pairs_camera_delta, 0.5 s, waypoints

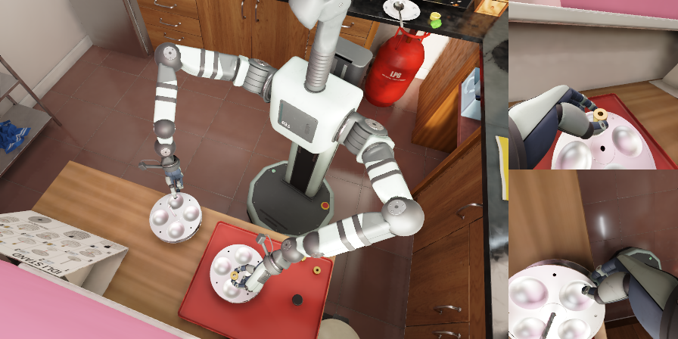R -291 97 1088, 14 99 5, -6 -4 100, 0, tips 11 32 104, 18 44 105, 4 44 104, -9 36 47. L -56 322 891, -74 13 66, 28 -84 47, 10, tips 13 -23 104, 13 -53 105, 6 -38 53, -8 -35 47. Base. Camera 1049, 0 -49 -87

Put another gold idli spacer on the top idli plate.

R: position x=-2 y=-8 z=+2 grip=+14 thumb thumb_x=+1 thumb_y=-6 thumb_z=+0 index index_x=+1 index_y=+8 index_z=+0 middle middle_x=+1 middle_y=+8 middle_z=+1 ring ring_x=+0 ring_y=-1 ring_z=+4 | L: position x=-90 y=-91 z=+12 rotation rx=+0.1 ry=+4.1 rz=+6.9 grip=-10 thumb thumb_x=+1 thumb_y=-14 thumb_z=-4 index index_x=+1 index_y=+13 index_z=-5 middle middle_x=+0 middle_y=+0 middle_z=+0 ring ring_x=+0 ring_y=+0 ring_z=+0 | base forward=+0 left=+0 turn_left=+0.0
